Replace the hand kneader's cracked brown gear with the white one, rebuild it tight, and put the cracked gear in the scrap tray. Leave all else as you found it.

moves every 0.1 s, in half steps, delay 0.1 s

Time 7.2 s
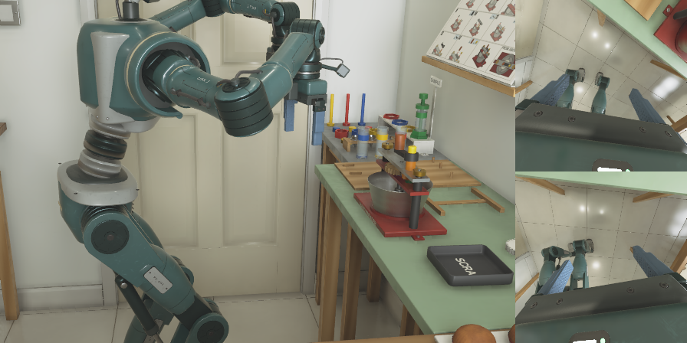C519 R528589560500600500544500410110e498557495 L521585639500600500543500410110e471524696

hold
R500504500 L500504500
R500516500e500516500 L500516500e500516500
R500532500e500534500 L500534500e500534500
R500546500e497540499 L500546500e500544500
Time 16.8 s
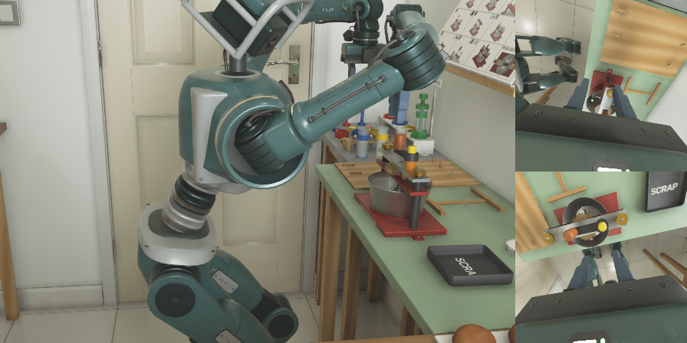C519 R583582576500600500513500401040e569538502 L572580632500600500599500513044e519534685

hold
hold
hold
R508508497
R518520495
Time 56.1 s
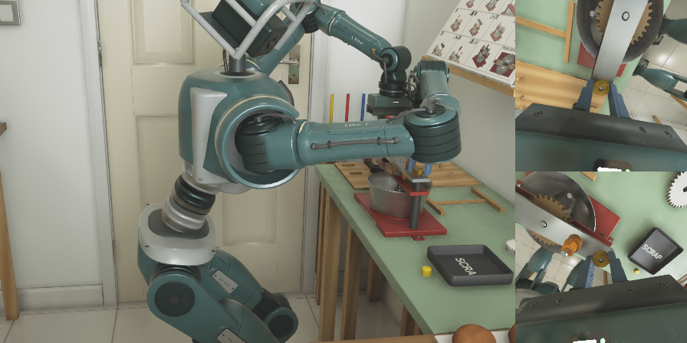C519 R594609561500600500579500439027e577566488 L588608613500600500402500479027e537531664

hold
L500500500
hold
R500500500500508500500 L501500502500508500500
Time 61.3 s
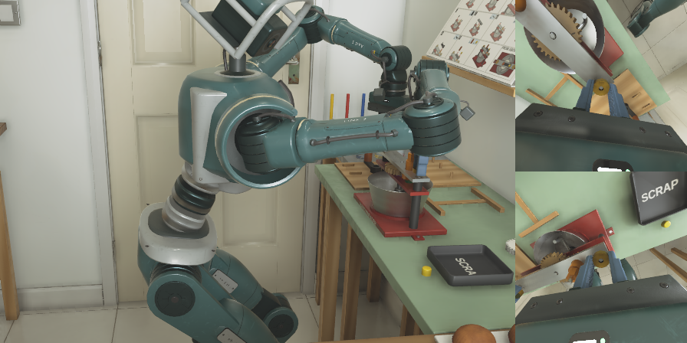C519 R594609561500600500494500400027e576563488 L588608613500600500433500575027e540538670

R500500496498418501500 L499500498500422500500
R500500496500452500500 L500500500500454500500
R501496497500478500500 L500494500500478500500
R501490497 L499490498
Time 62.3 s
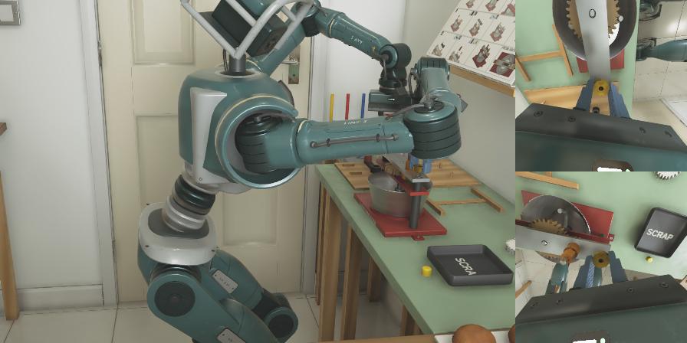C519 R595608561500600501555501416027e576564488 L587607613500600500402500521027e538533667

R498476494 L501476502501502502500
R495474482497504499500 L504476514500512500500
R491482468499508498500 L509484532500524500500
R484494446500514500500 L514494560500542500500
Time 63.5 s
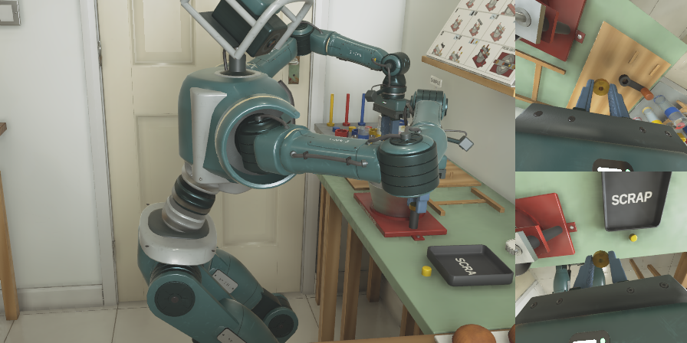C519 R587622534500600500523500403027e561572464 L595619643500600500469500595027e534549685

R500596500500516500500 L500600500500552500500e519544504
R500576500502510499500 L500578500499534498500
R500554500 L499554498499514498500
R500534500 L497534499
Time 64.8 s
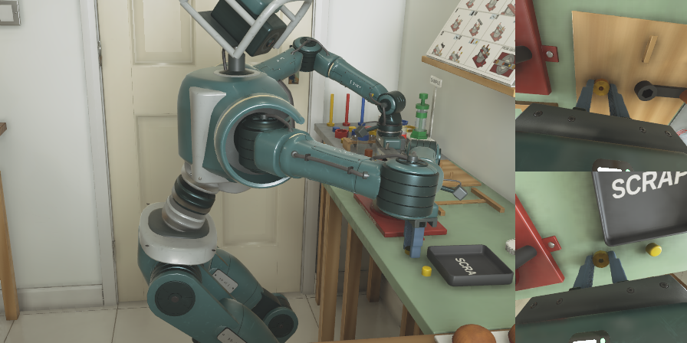C519 R587645534500600500513500401027e562581464 L595642643500600500501500600027e539561686

R500500500 L500500500
hold
hold
R500496500 L500498500
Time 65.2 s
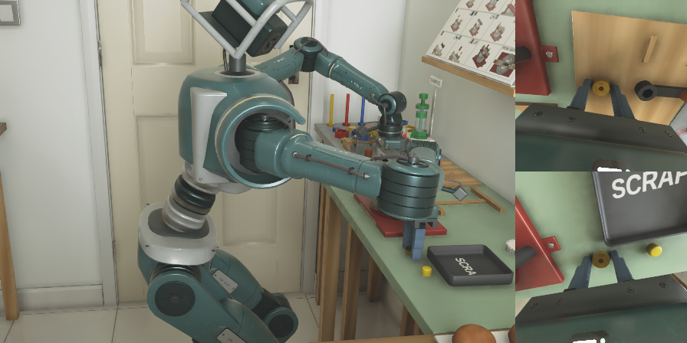C519 R587645534500600500513500401038e562582463 L595642643500600500501500600038e540561686

R500488500 L500488500
R500474500500502500503 L500474500500502500500
R501448497500512500500 L496452498499512498500
R500424493500526500507 L490432495500524500506
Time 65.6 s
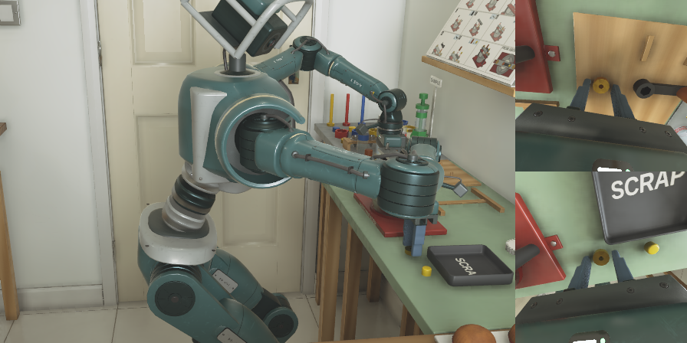C519 R587642534500600500513500401041e562581463 L595640643500600500501500600038e539560686

R501404487500548500500e488460493 L482414490500548500500
R506398480501568502514e485458491 L477404486500568500510e474464505
R514402474501584502500e486464493 L473402477500578500500e480462499
R522412472500596500520e490468495 L477408460500582500505e494466490
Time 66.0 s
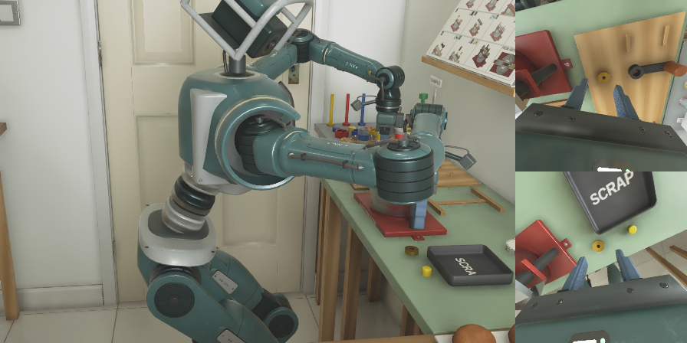C519 R588623531500600500479500402057e559573461 L592622641501600500534500594048e534554688

R528424470498602501500e492474498 L482428438501582502500e513474475
R530436469499602503517e494476499 L488446418501576502503e531478459
R531446471501594502500 L494462402499566503500e540480448
R527456476500580500506 L501474397498556501500e546482438
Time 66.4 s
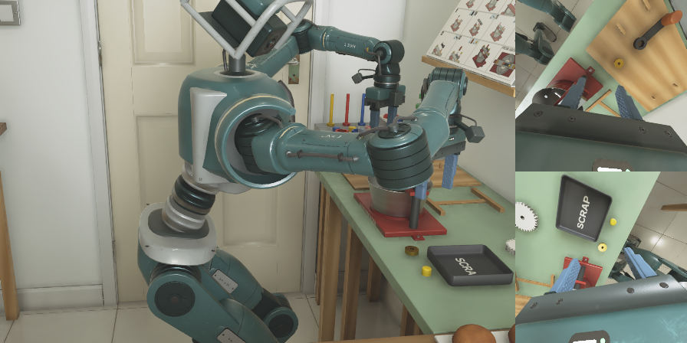C519 R593606525500600500418500443085e557567461 L587605628501600500582499558056e536548683

R520468483500558500500 L506482394500542500500
R512480490500534500500 L510486396500528500500
R504490495500516500500 L513490394500522500500
R502498499 L512492397499520498500
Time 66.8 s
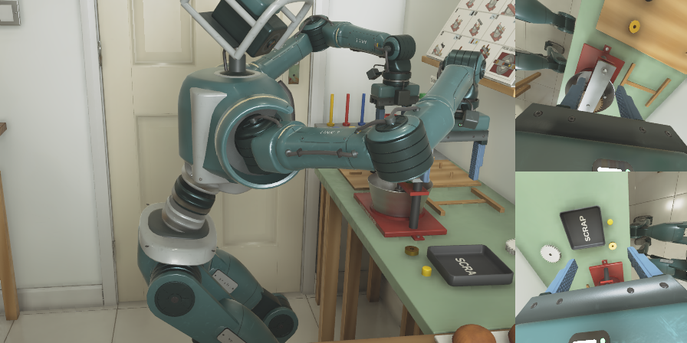C519 R598598521500600500401500485091e557564461 L588601605500600501596500528056e546544667

L512494407497516499500
L511496424498512501500e522496434
L506508451500508500500
L503520472499506498500
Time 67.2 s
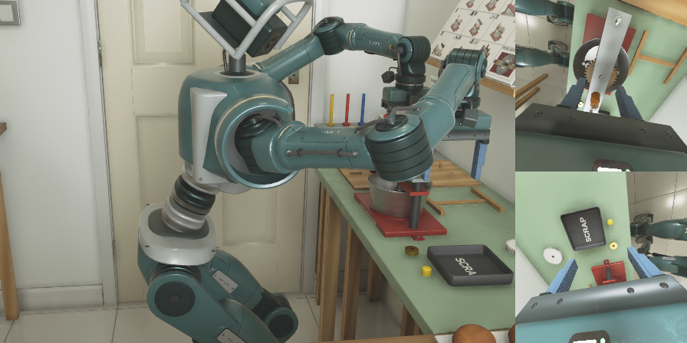C519 R598598521500600500401500487091e557564461 L591599585499600500599501515056e553544650

L502520489
L501512497
hold
hold
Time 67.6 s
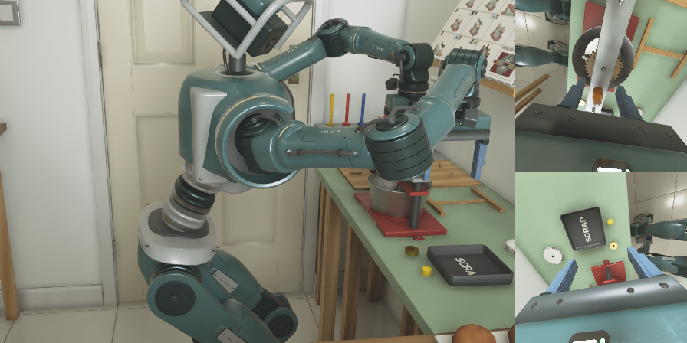C519 R598598521500600500401500487091e557564461 L591603582500600500599500513056e555545648

hold
L500502500
hold
hold
hold
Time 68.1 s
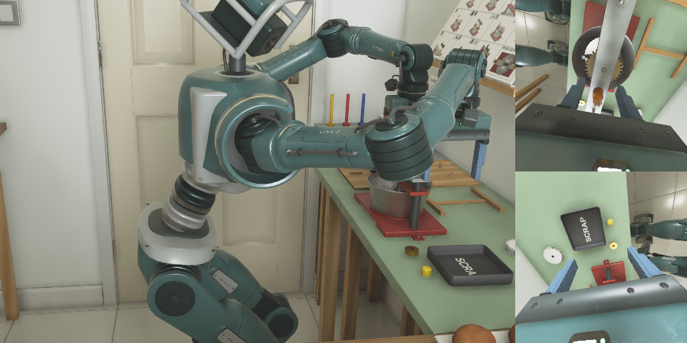C519 R598598521500600500401500487091e557564461 L591603582500600500599500513056e555545648

L500508500
L500520500
L501536502
L501544502
L500536500
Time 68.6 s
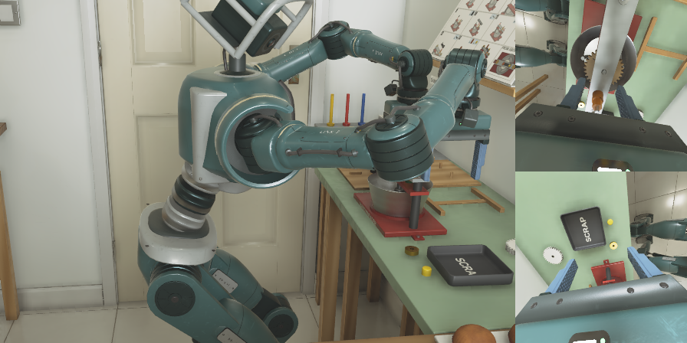C519 R598598521500600500401500487091e557564461 L591607582500600500599500513056e556547648

L500526500
L500512500
hold
hold
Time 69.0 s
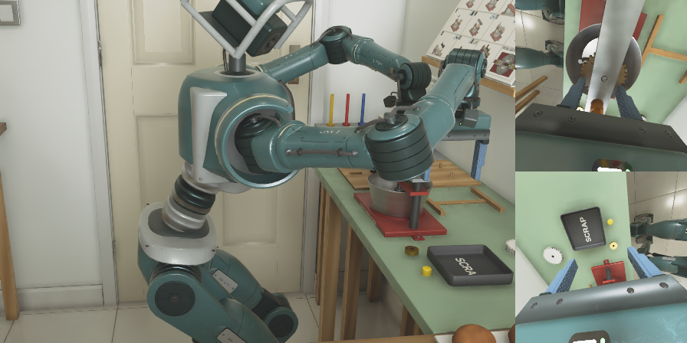C519 R598598521500600500401500487091e557564461 L591613582500600500599500513056e557550648

L500500500500500500460
L500500500500500500460
L500500500500500500460
L500500500500500500460
L500500500500500500490
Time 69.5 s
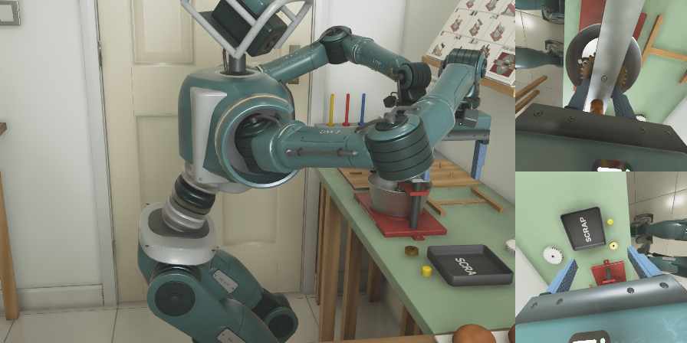C519 R598598521500600500401500487091e557564461 L592613582500600500599500513040e557550648

L500500500500500500490
L500500500500500500490
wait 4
L500496500
L500490500
L500484500
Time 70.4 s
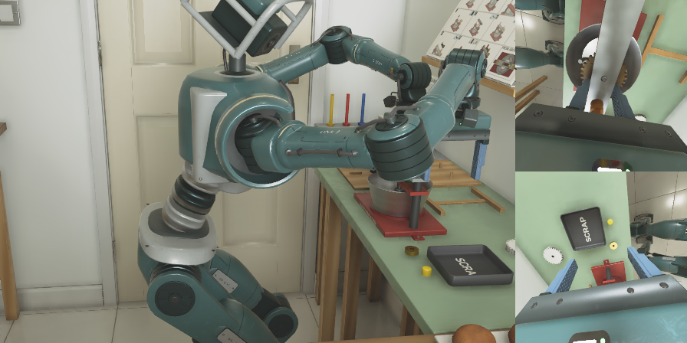C519 R598598521500600500401500487091e557564461 L591613582500600500599500513039e557549648

L500478500
L500472500
L500466500
L500458500
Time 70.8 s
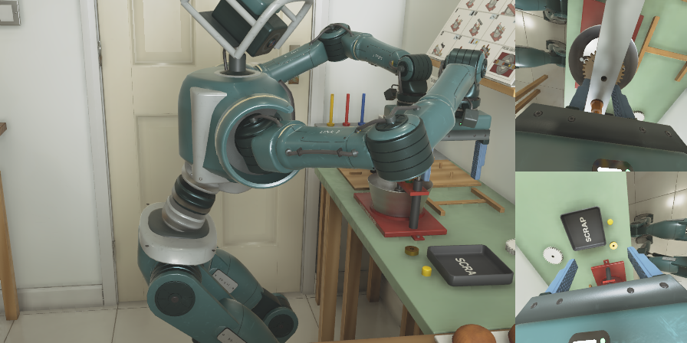C519 R598598521500600500401500487091e557564461 L592608582500600500599500513039e556548648

L500446500
L498442501
L497446507
L495464522
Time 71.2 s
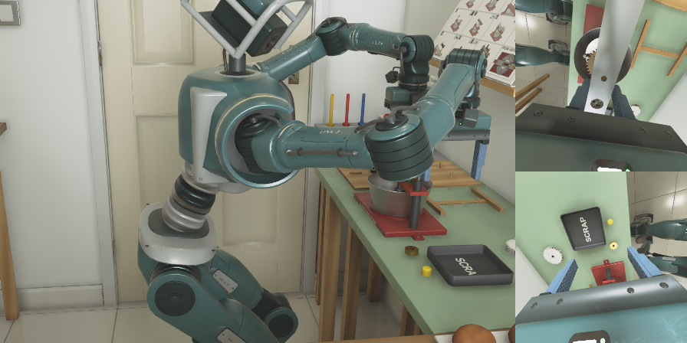C519 R598598521500600500401500487091e557564461 L591597582500600500599500513039e554544648

R499500503 L494482542e483488532
R499498513 L492494565
R497498528 L489498583
R493498556 L487500594
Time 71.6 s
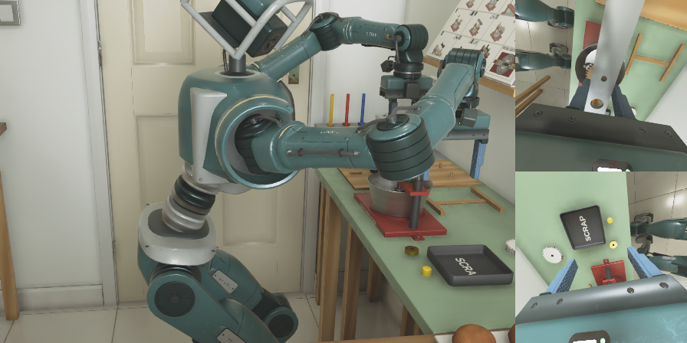C519 R598598523500600501401500487091e557564462 L590593593500600499599500513039e551541655

R491498582 L487500599
R491496601 L487500601
R490496611e550470577 L485500602e452510573
R488496615e547468584 L485500600e449510566
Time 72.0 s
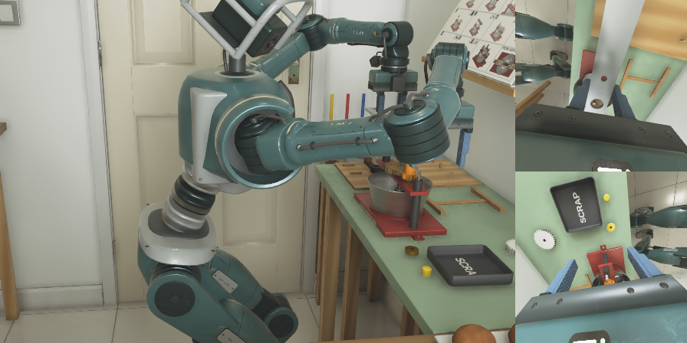C519 R596597541500600500401500487091e565561471 L587593615500600499599500513039e542544673

R488496615500500500500e544474591 L484500598e449516561
R488496615e538480597 L486500597e450520558
R490496614e531482597 L487500594e451522550
R489498609e524484596 L487498584e456520542
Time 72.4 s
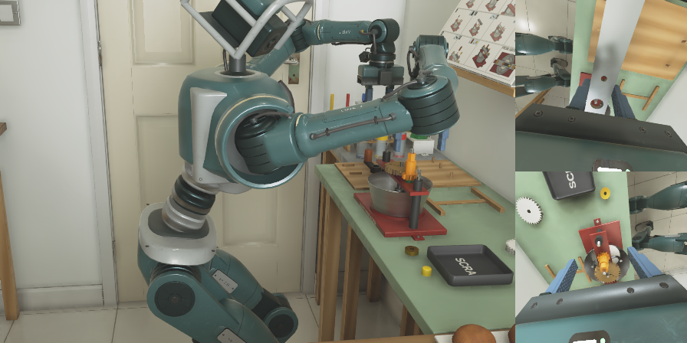C519 R593596566500600500401500487091e575555491 L584594636500600499599500513039e531548687

R490502599 L488500567e465514530
R493520574 L493498545
R496538545 L497498525
R499548520 L500498512
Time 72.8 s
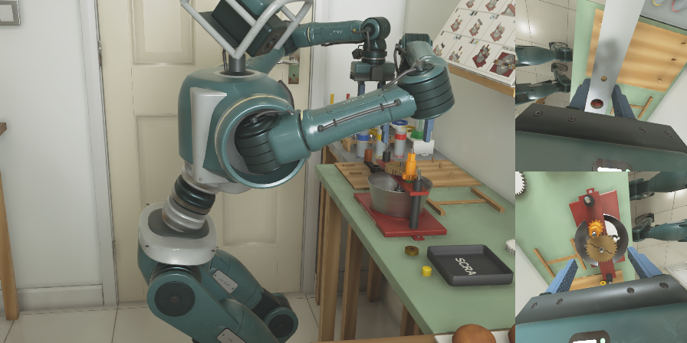C519 R591599585500600499401500487091e579553510 L581594649500600499599500513039e523551694

R500548504
R500532500
R502516499 L499500498
hold
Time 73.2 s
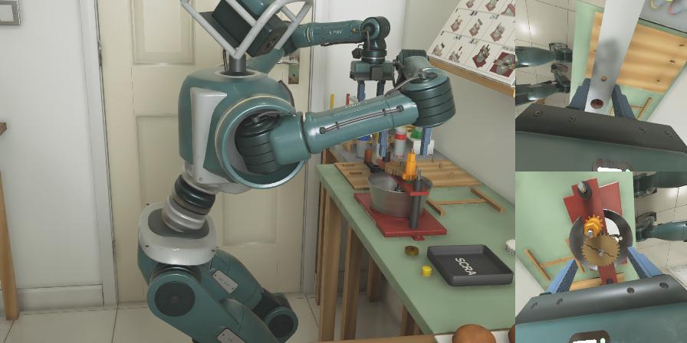C519 R591607587500600500401500487091e580557512 L582594650500600500599500513039e522552695

hold
hold
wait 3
R498508501
R499518503
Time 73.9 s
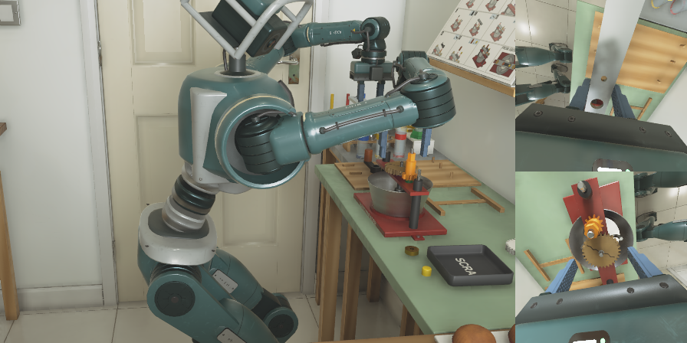C519 R591608587500600500401500487091e581557512 L581594650500600500599500513039e522552695

R499530503
R501536502
R500532500
R500522500
